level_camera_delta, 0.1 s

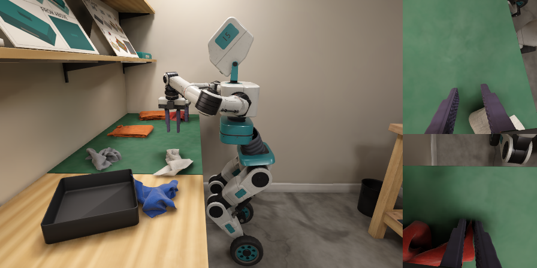R -106 427 1686, 0 100 0, -11 0 -99, 16. L -136 331 1092, 1 99 10, 99 0 -11, 39. Base. Camera 443, 1 31 95, 100 -2 0

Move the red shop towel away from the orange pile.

R500500500500500500492 B500500500
